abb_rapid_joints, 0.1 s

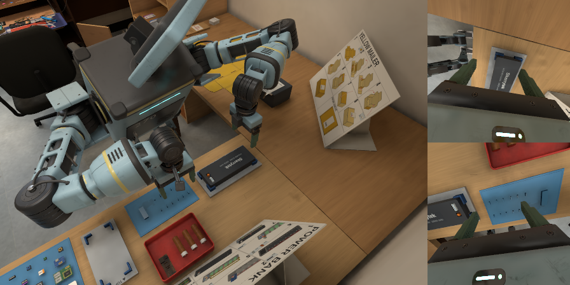R joints 131 35 -84 116 -79 96 -93, 436 -119 85, 0 0 -100, -9 -100 0, 92. L joints 150 43 -102 119 -69 87 -21, 429 171 106, 0 0 -100, 100 -8 0, 92. Torso joints 324. Base. Camera 852 -282 802, -51 39 -77, 64 77 -4
T_ROB_R: MoveAbsJ [131.3,34.9,-84.4,115.9,-78.9,96.1,-93.1], vmax, fine, tool0;
T_ROB_R: g_MoveTo 92.1;
T_ROB_L: MoveAbsJ [150.0,42.9,-102.3,119.1,-69.3,86.6,-21.5], vmax, fine, tool0;
T_ROB_L: g_MoveTo 92.1;
Set_torso [324.3];
Set_base [0.0,0.0,0.0];

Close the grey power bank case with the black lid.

T_ROB_L: MoveAbsJ [151.6,49.2,-103.6,121.7,-69.5,88.3,-25.0], vmax, fine, tool0;
Set_base [0.0,-0.1,0.0];
